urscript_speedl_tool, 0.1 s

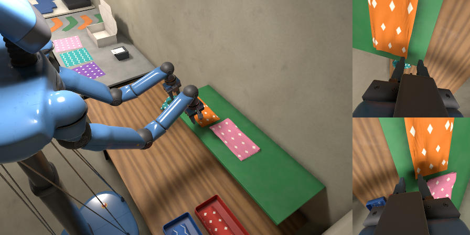R 132 990 953, 21 97 13, 82 -24 51, 35. L 13 988 1145, 20 97 13, -83 24 -51, 34. Base. Camera 1348, 1 72 70, 100 -2 0

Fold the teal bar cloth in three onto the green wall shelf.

speedl(in_tool([-0.003, 0.000, 0.001, 0.00, 0.00, 0.00]), a=5) # right
rq_move(161) # right
speedl(in_tool([0.003, 0.000, 0.000, 0.00, 0.00, 0.00]), a=5) # left
rq_move(161) # left
set_base([0.000, 0.119, -0.01])
